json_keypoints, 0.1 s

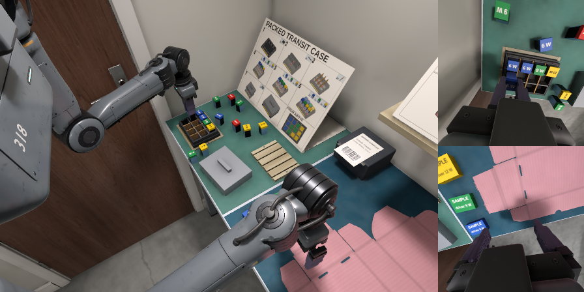R 414 -168 134, 0 0 -100, 0 -100 0, 94. L 346 434 79, 0 0 -100, 10 -99 0, 23. Base. Camera 239 -351 739, 15 64 -75, 92 -37 -13
{"right": {"points": [413.9, -168.1, 253.9, 413.9, -111.1, 133.9, 413.9, -225.1, 133.9]}, "left": {"points": [345.7, 434.7, 199.4, 347.9, 412.9, 79.5, 343.5, 455.7, 79.3]}, "base": [0.0, 0.0, 0.000]}

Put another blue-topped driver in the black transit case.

{"right": {"points": [414.1, -168.1, 253.9, 414.1, -111.1, 133.9, 414.1, -225.1, 133.9]}, "left": {"points": [346.3, 434.8, 198.1, 348.2, 416.0, 78.2, 344.4, 452.9, 78.0]}, "base": [0.0, -0.2, 0.000]}
